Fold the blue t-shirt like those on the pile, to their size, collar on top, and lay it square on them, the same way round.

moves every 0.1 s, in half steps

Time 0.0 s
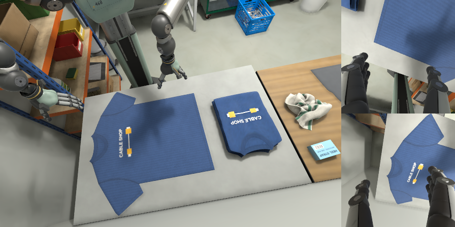C565 R359647324500600500588500548126t500425645i523574647m500574647r477574647e320534380 L481673377500600500412501452126t500576645i523426647m500426647r477426647e514576438

R502498504 L502498504
B502502499
B507508495
B513515490
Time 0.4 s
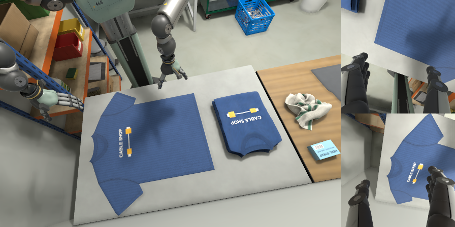C565 R359647324501600500588499547126t500425645i523574647m500574647r477574647e322535380 L481672376501600500412501453126t500576645i523426647m500426647r477426647e515576437

L505502502 B520523486
B526530483
B531536479
B535540476
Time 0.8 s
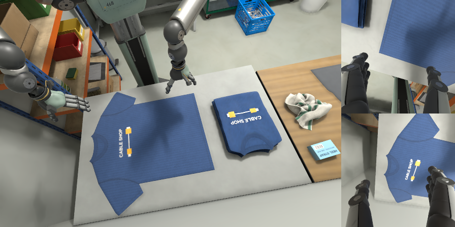C565 R368647322500600500591500543126t500425645i523574647m500574647r477574647e333534379 L492673368501600500410501457126t500576645i523426647m500426647r477426647e529576426

B539544473
B542547471
B544548470
R499498503 B545550469
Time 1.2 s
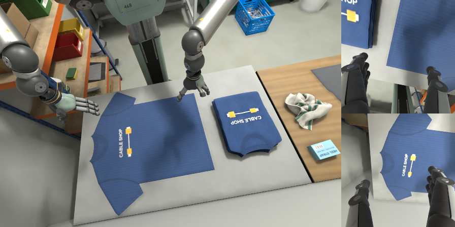C565 R381647318501600500594499533126t500425645i523574647m500574647r477574647e350535378 L510672351501600500406501467126t500576645i523426647m500426647r477426647e549576408

B545550469
B542548471
B540545472
B537542474
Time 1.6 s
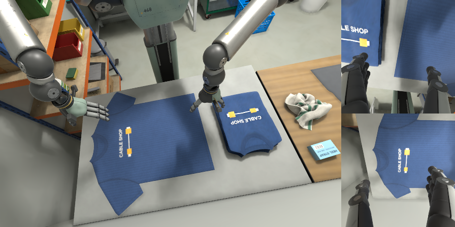C565 R392647313500600500597500526126t500425645i523574647m500574647r477574647e368534376 L523673336500600500403500474126t500576645i523426647m500426647r477426647e569576387

B533537477
B529532480
B522525484
B516519489
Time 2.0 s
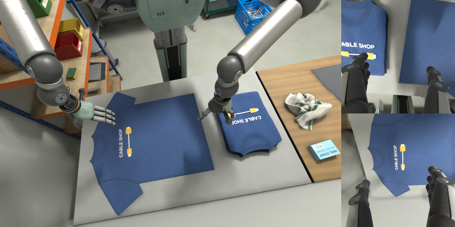C565 R401647308500600500598500519126t500425645i523574647m500574647r477574647e379534373 L533673322500600501402500481126t500576645i523426647m500426647r477426647e582576371

B509511493
B504504497
hold
hold
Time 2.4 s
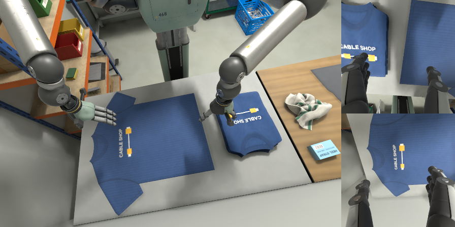C565 R401647308500600500598500518126t500425645i523574647m500574647r477574647e382534373 L533672321501600500402501482126t500576645i523426647m500426647r477426647e584576368

hold
hold
hold
hold
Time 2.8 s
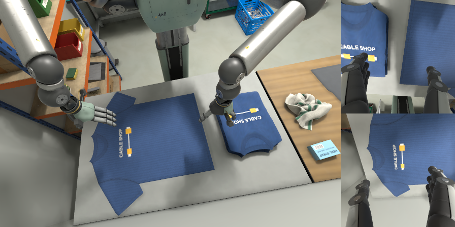C565 R401647308500600500598500518126t500425645i523574647m500574647r477574647e382535372 L534673321501600500402501482126t500576645i523426647m500426647r477426647e584576368

hold
hold
hold
hold
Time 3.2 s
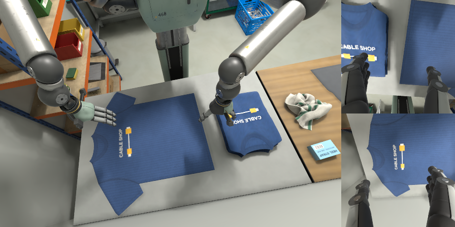C565 R401647308501600500598500518126t500425645i523574647m500574647r477574647e382534373 L533673321501600500402501482126t500576645i523426647m500426647r477426647e584576368

R499498503
R492494502498500501500
R483492502497500499500
R472490504496498500500
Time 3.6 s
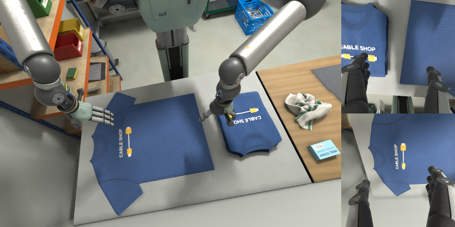C565 R398646308501600499598500518126t500425645i523574647m500574647r477574647e381534374 L534673321501600500402501482126t500576645i523426647m500426647r477426647e584576368

R461490503493498499500
R453490505493498499500
R447490506493498499500
R441490509493496499500
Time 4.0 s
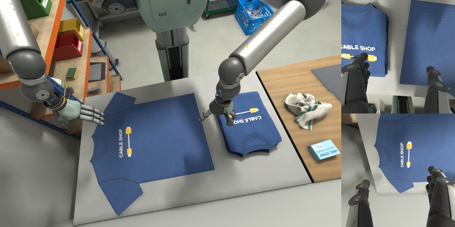C565 R387644308502600493598500520126t500425645i523574647m500574647r477574647e375535380 L533673321501600500402501482126t500576645i523426647m500426647r477426647e584576368

R437494514492496498500
R433498519490494499500
R431504524490494499500e455524543
R435512527492492498500e453532544
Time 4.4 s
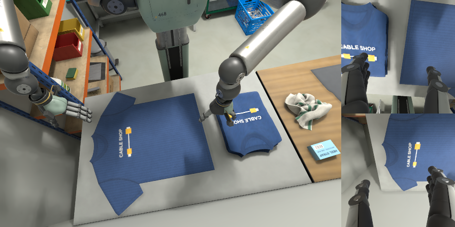C565 R372645312504599486597499525126t500425645i523574647m500574647r477574647e365538390 L533673321501600500402501482126t500576645i523426647m500426647r477426647e584576368

R441520530492490498500e455536543
R445530532492488498500e455542543
R455538534491486496500e457548542
R463542536494484497500e461552537
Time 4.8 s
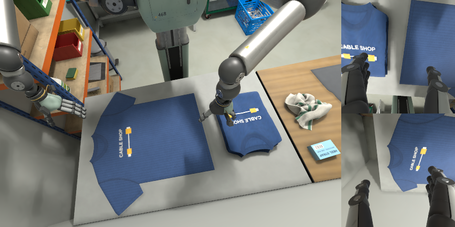C565 R361651317508598481594498533126t500425645i523574647m500574647r477574647e355547400 L533673321501600500402501482126t500576645i523426647m500426647r477426647e584576368

R467542536495482498500e466550534
R472538536496482502500e472548529
R474534535498484505500e476546527
R478530535498482505500e479544525
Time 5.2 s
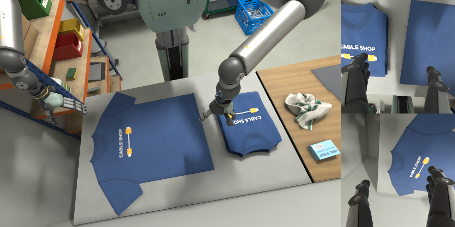C565 R353662325510597480588500547126t500425645i523574647m500574647r477574647e348558408 L533673321501600500402501482126t500576645i523426647m500426647r477426647e584576368

R481532536501480506500e482544521
R487536534501478506500e484548516
R496538530503476505500e485550510
R504538528503472505500e488548507
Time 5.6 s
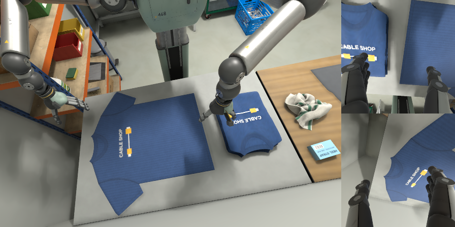C565 R351670332510598483578503562126t500425645i523574647m500574647r477574647e345567413 L533673321501600500402501482126t500576645i523426647m500426647r477426647e584576368

R509536525502470504500e490548503
R513534520504470503500e492546498
R518534515505468504500e494546489
R520532512503466505500e497544486
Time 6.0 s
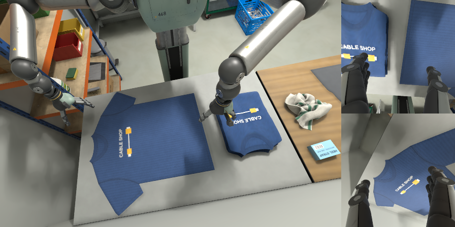C565 R353679336511599488561503579126t500425645i523574647m500574647r477574647e343576413 L533673321501600500402501482126t500576645i523426647m500426647r477426647e584576368

R523528508503466505500e497542486
R523524505503466505500e500536479
R524522503503466505500e499530478
R524518503503466505500e502526474
